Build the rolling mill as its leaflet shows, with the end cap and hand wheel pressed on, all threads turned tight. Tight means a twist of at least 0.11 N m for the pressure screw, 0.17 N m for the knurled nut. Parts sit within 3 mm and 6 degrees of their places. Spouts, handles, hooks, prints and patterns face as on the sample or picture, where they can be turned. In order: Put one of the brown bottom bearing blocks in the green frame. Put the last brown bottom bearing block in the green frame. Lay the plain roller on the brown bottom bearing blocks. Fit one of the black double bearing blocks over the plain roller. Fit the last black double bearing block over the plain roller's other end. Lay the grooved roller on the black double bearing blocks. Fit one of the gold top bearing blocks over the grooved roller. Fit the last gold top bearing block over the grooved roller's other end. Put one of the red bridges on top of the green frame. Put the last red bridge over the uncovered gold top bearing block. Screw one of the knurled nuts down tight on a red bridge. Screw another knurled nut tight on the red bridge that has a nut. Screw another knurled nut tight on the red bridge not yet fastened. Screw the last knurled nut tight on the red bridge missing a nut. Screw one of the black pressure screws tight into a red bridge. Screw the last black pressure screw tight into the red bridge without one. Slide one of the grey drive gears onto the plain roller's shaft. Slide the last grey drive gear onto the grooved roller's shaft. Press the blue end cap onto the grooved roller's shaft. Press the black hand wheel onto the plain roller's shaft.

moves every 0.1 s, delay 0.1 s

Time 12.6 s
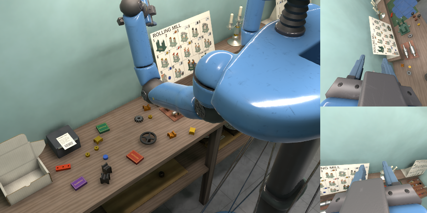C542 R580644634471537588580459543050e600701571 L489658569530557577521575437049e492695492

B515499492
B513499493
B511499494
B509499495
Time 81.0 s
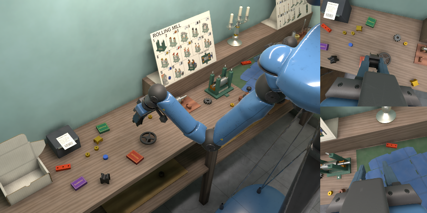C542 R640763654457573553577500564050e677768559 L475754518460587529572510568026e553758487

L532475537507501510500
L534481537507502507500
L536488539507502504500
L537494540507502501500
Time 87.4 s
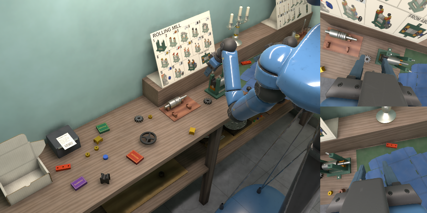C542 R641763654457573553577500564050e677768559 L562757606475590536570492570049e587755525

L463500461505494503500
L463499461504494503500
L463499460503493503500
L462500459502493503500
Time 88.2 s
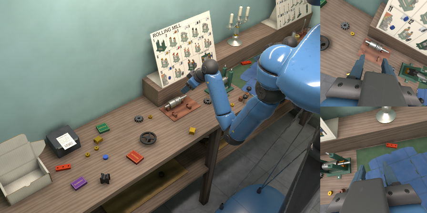C542 R641763654457573553577500564050e677768559 L528756570461583540557488581049e581765500

L463500459498494503500
L463499459497494503500
L462500459497493502500
L463500458497493501500
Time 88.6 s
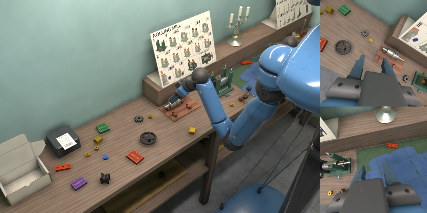C542 R641763654457573553577500564050e677768559 L512756552454582534550492586049e578766494

L463500458497494501500
L464500458496494500500
L464500458496493499500
L464500459496493498500
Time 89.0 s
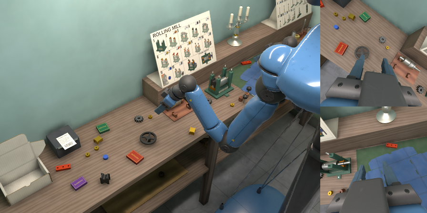C542 R641763654457573553577500564050e677768559 L495756533451583525541497591049e572765490

L464500458496493498500
L464500458497494497500
L465500459497494496500
L466503459497494495500
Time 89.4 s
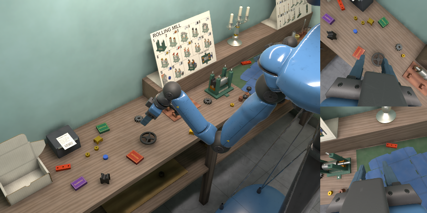C542 R641763654457573553577500564050e677768559 L479757514452586516532500595049e562762488

L467507459497494493500
L468512461497494492500
L470518463498494492500
L471525465499494493500
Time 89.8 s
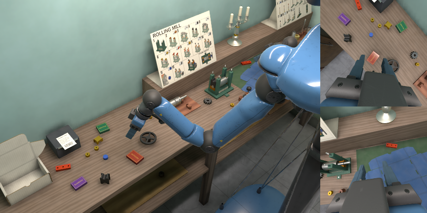C542 R641763654457573553577500564050e677768559 L464760496461592509523501597049e549756483

L471529466500494496500
L471530467500494499500
L471531467500494500500
L472529469500494501500
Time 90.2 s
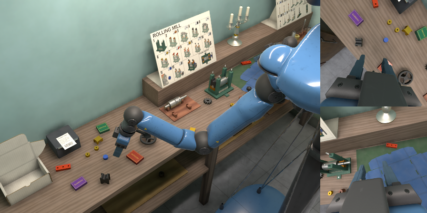C542 R640763654457573553577500564050e677768559 L451772480467594505515500599049e542752477

L474526472499494501500
L479521478499496501500
L487514486500497502500
L493507493
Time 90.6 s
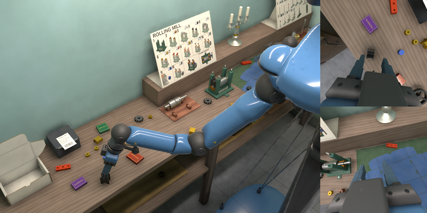C542 R640763654457573553577500564050e677768559 L440784468467594502507500600049e537747472

L497502497
hold
hold
hold
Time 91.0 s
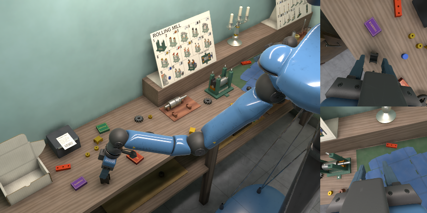C542 R641763654457573553577500564050e677768559 L438786466465594502505500600049e536746472

hold
L500504501
L500509502
L500515502
L500520501
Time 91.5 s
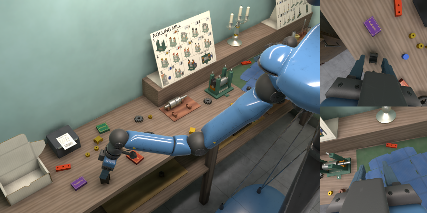C542 R641763654457573553577500564050e677768559 L438788466465594502505500600049e536747472

L500521501
L500518500
L500512500
L501506500
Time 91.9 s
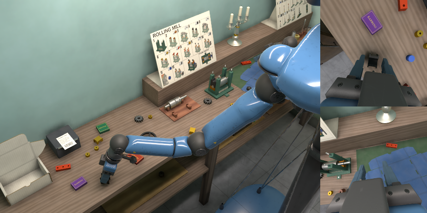C542 R640763654457573553577500564050e677768559 L438797467466594502505500600049e537747472

L501502500
hold
hold
L500499500500500499460
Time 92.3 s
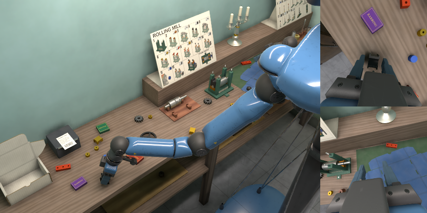C542 R641763654457573553577500564050e677768559 L438798467465594502505500600049e538748472

L500500500500500499460
L500500500500500500460
hold
L500499500500500500460
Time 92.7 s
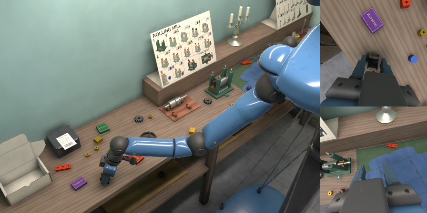C542 R640763654457573553577500564050e677768559 L438798467466594502505500600035e537747472

L500499500500500500472
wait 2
L500497500
L500493500
L503486502500501500500
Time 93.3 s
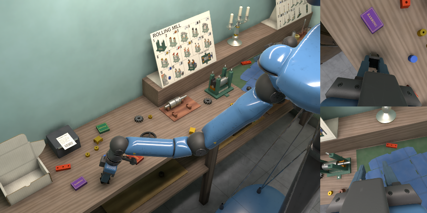C542 R640763654457573553577500564050e677768559 L438798467466594502505500600026e537747472

L507478506
L513471514500502500500
L521468522500504500500
L527470529500504500500
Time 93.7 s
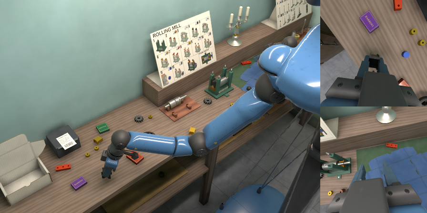C542 R640763654457573553577500564050e677768559 L441789470466594503507500600026e539749473

L530472534500505499500
L532473536500506499500
L533474536500505499500
L533474536500505500500
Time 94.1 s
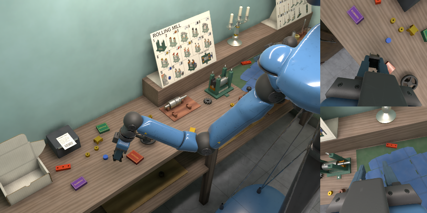C542 R640763654457573553577500564050e677768559 L453777484467594505515500599026e546754479

L532473536500506502500
L532473536501506506500
L531472536503505509500
L530472537504505511500
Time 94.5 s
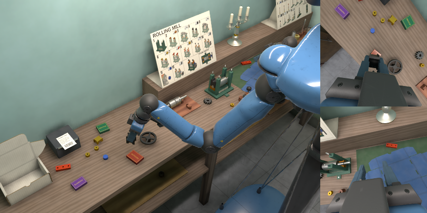C542 R640763654457573553577500564050e677768559 L468765500463593508523501597026e553758484

L530472537505506513500
L530472537506506513500
L530472538507506512500
L531475539507506511500
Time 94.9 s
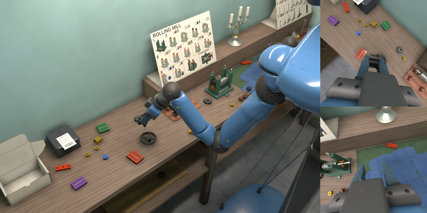C542 R640763654457573553577500564050e677768559 L481753516448583517530499595026e563762488

L533480539507506509500
L535486540507506506500
L536493541507506503500
L537497542506507500500
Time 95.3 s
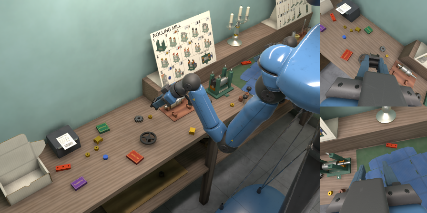C542 R640763654457573553577500564050e677768559 L495744533439573530539494592026e573765491

L538498542505507499500
L538499541504506498500
L538500541504507497500
L538499541504507496500
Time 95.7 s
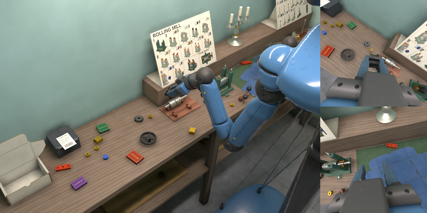C542 R640763654457573553577500564050e677768559 L512744552443571541547487587026e579766493

L539499541503507495500
L539500541501507495500
L538501541500507495500
L538502540499506495500
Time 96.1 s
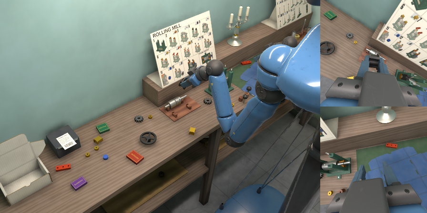C542 R640763654457573553577500564050e677768559 L529744570453573549555481581026e582765500

L538503539498506495500
L539506538496506495500
L539508538494506495500
L538509538493506496500
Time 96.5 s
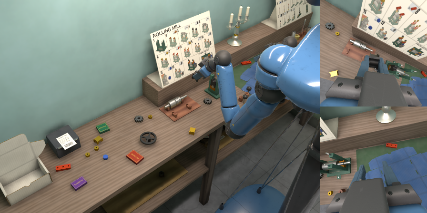C542 R640763654457573553577500564050e677768559 L546746587463578550560479577026e584762510

L538509537492506496500
L538509537491506497500
L537508537491506498500
L537508536491505498500
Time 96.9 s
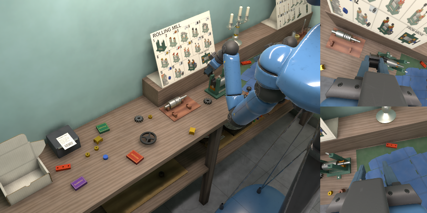C542 R640763654457573553577500564050e677768559 L563751604472586542566486574026e589756523

L537509536490505499500
L537509536490506499500
L537508537492506500500
L534507535494505500500
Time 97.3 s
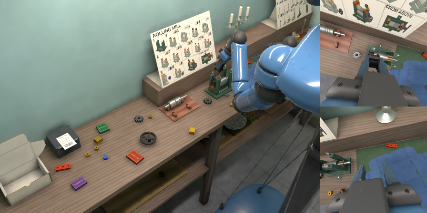C542 R641763654457573553577500564050e677768559 L580755621476592530572496570026e595746537

L531506532497504500500
L524504526500504500500
L516502518
L508501509501501500500
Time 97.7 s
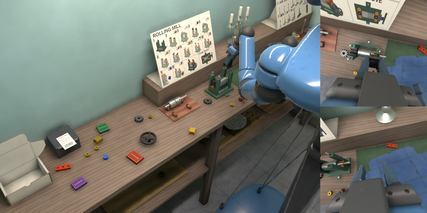C542 R641763654457573553577500564050e677768559 L594759635477594526576500565026e601736547

L502500503
hold
hold
hold
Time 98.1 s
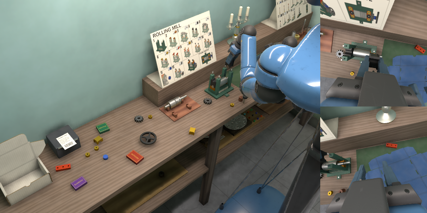C542 R640763654457573553577500564050e677768559 L596759638478594527577500564026e602734548

L500501500
L500505500
L500510499
L500514500
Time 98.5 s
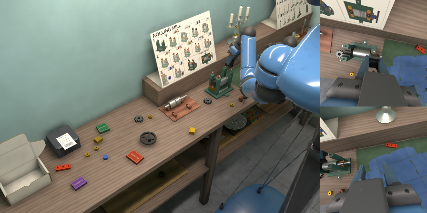C542 R641763654457573553577500564050e677768559 L596761638478594527577500564026e602734548

L501515500
L501514499
L500516499
L500520499
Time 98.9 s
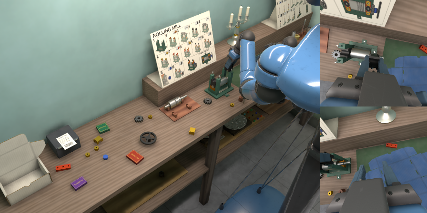C542 R641763654457573553577500564050e677768559 L596768638478594527577500564026e602736546

L500525500
L500525500
L500521499
L501515499
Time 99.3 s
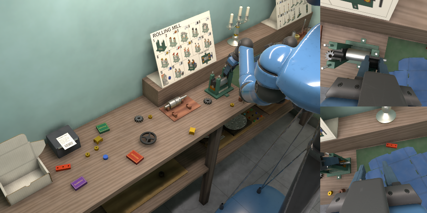C542 R641763654457573553577500564050e677768559 L596779638478594527577500564026e602739544

L501509499
L500504499
L500501499
hold
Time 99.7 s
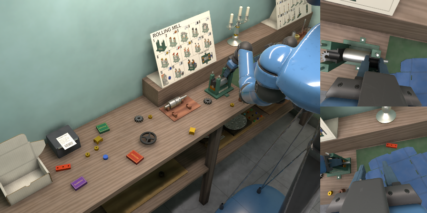C542 R640763654457573553577500564050e677768559 L596783638478594527577500564026e602740543

hold
L501500500500500500524
hold
hold
hold
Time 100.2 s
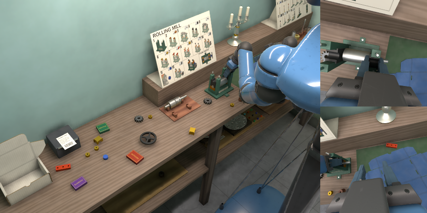C542 R640763654457573553577500564050e677768559 L596783638478594527577500564026e602740543

hold
hold
L499499499
L499496499
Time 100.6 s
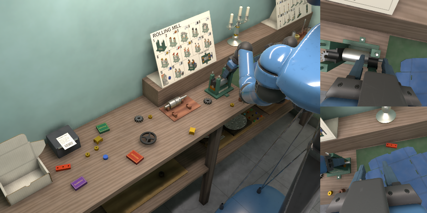C542 R641763654457573553577500564050e677768559 L596783638478594527577500564050e602740543

L500492500
L500482500
L500472499
L498464496500498499500
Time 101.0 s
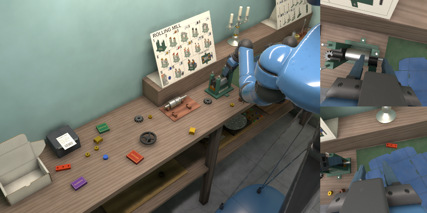C542 R641763654457573553577500564050e677768559 L596777638478594527577500564050e602739544

L495461492501496499500
L489464485501493498500
L484470478502489496500
L482476474504487495500
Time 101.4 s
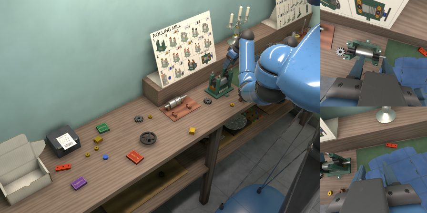C542 R641763654457573553577500564050e677768559 L592761633478594527571496570050e601739545

L481481473506486495500
L481484475509486495500
L482487477511487496500
L480492478510487496500
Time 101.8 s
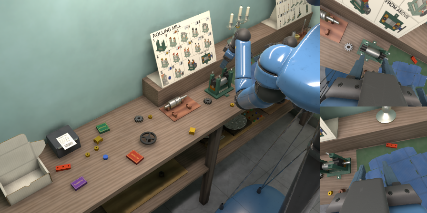C542 R640763654457573553577500564050e677768559 L584753622480592534555482582050e596745538

L476498479508487495500
L471507479504486494500
L468515479501484494500
L466519479500484494500
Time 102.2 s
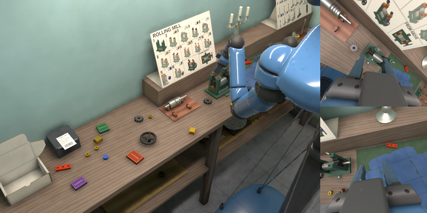C542 R641763654457573553577500564050e677768559 L573754612479590539534470589050e592752530

L465521479499484494500
L464521479498483494500
L465521479497483493500
L466521479497484493500
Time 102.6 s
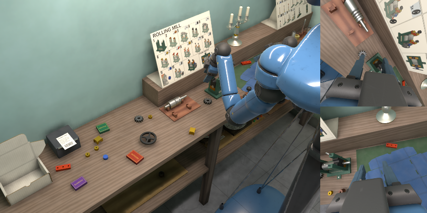C542 R641763654457573553577500564050e677768559 L557763603479593531507469595050e585756523

L466520480497484494500
L466520480498484494500
L466521480499483495500
L466521480500483495500
